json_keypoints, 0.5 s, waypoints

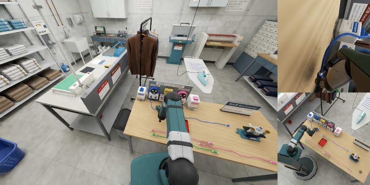R 675 -150 829, 49 -67 -56, 80 59 0, 4, tips 16 32 124, 16 58 125, 6 44 65. Base. Camera 23 167 1726, 72 -5 -69, -7 -100 0
{"arm": {"points": [616.4, -70.2, 896.0, 665.6, -157.5, 829.0, 684.8, -143.4, 828.9], "thumb": [15.7, 32.1, 123.8], "index": [15.8, 58.2, 125.1], "middle": [6.5, 43.8, 65.4]}, "base": [0.0, 0.0, 0.000]}

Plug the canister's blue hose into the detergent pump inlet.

{"arm": {"points": [628.8, -40.0, 954.3, 683.0, -127.8, 892.1, 696.4, -113.8, 887.4], "thumb": [17.7, 50.2, 117.8], "index": [18.8, 40.8, 118.4], "middle": [6.4, 44.0, 63.3]}, "base": [0.0, 0.0, -0.001]}
